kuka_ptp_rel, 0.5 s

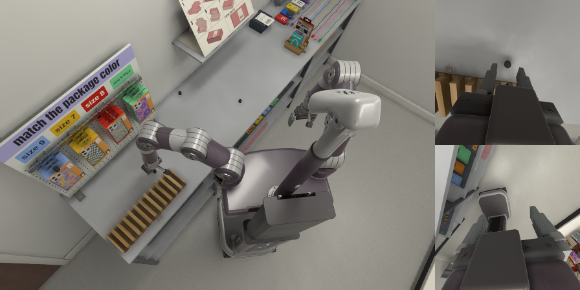R joints 8 19 33 116 0 11 -8, 345 -228 215, 0 0 -100, 0 -100 0, 94. L joints 68 52 34 88 -43 -9 20, 229 547 70, 18 16 -97, 70 -71 1, 44. Torso joints 822. Base. Camera -292 293 1435, 41 -7 -91, -11 -99 2

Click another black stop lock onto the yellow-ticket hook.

R: PTP_REL {A1 0.03, A2 0.09, A3 -0.02, A4 -0.10, A5 0.05, A6 0.06, A7 -0.08}
L: PTP_REL {A1 -1.63, A2 3.84, A3 -1.80, A4 -1.78, A5 0.17, A6 2.36, A7 1.28}
